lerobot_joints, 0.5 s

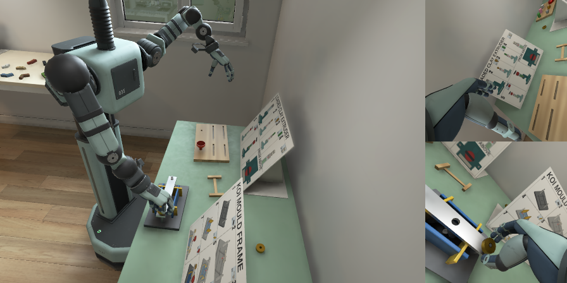R joints 130 27 -9 119 -16 22 -44, 468 -284 87, 0 0 -100, 97 22 0, 34, tips 12 15 104, 20 62 105, 5 63 105, -9 34 55. L joints 167 69 48 135 77 -6 -29, 400 298 330, 0 0 -100, -100 0 0, 81, tips 13 10 103, 18 -89 104, 3 -89 105, -11 -90 102. Torso joints 766. Base. Camera 826 -723 792, -32 73 -60, 90 43 6
{"right_j1.pos": 129.7, "right_j2.pos": 27.0, "right_j3.pos": -8.9, "right_j4.pos": 119.0, "right_j5.pos": -15.6, "right_j6.pos": 21.7, "right_j7.pos": -44.2, "right_grip.pos": 43, "right_thumb_x.pos": 12.0, "right_thumb_y.pos": 15.5, "right_thumb_z.pos": 104.1, "right_index_x.pos": 20.3, "right_index_y.pos": 62.4, "right_index_z.pos": 105.1, "right_middle_x.pos": 5.2, "right_middle_y.pos": 62.5, "right_middle_z.pos": 105.3, "right_ring_x.pos": -8.8, "right_ring_y.pos": 33.9, "right_ring_z.pos": 55.3, "left_j1.pos": 166.6, "left_j2.pos": 68.8, "left_j3.pos": 47.7, "left_j4.pos": 134.7, "left_j5.pos": 77.3, "left_j6.pos": -6.1, "left_j7.pos": -28.6, "left_grip.pos": 100, "left_thumb_x.pos": 12.6, "left_thumb_y.pos": 10.3, "left_thumb_z.pos": 103.3, "left_index_x.pos": 17.7, "left_index_y.pos": -89.0, "left_index_z.pos": 104.3, "left_middle_x.pos": 3.3, "left_middle_y.pos": -89.5, "left_middle_z.pos": 105.3, "left_ring_x.pos": -10.6, "left_ring_y.pos": -90.1, "left_ring_z.pos": 102.1, "t1.pos": 765.5, "forward.pos": 0.0, "left.pos": 0.0, "turn_left.pos": 0.0}

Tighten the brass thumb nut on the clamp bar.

{"right_j1.pos": 120.9, "right_j2.pos": 28.0, "right_j3.pos": -13.7, "right_j4.pos": 93.9, "right_j5.pos": -39.3, "right_j6.pos": -26.6, "right_j7.pos": -86.8, "right_grip.pos": 42, "right_thumb_x.pos": 12.2, "right_thumb_y.pos": 15.6, "right_thumb_z.pos": 104.1, "right_index_x.pos": 20.3, "right_index_y.pos": 61.9, "right_index_z.pos": 105.0, "right_middle_x.pos": 5.2, "right_middle_y.pos": 62.7, "right_middle_z.pos": 105.3, "right_ring_x.pos": -8.8, "right_ring_y.pos": 33.9, "right_ring_z.pos": 55.4, "left_j1.pos": 166.6, "left_j2.pos": 68.8, "left_j3.pos": 47.7, "left_j4.pos": 134.7, "left_j5.pos": 77.3, "left_j6.pos": -6.1, "left_j7.pos": -28.5, "left_grip.pos": 100, "left_thumb_x.pos": 12.6, "left_thumb_y.pos": 10.3, "left_thumb_z.pos": 103.3, "left_index_x.pos": 17.8, "left_index_y.pos": -89.0, "left_index_z.pos": 104.3, "left_middle_x.pos": 3.3, "left_middle_y.pos": -89.5, "left_middle_z.pos": 105.3, "left_ring_x.pos": -10.6, "left_ring_y.pos": -90.1, "left_ring_z.pos": 102.1, "t1.pos": 765.5, "forward.pos": 0.0, "left.pos": -0.1, "turn_left.pos": 0.0}
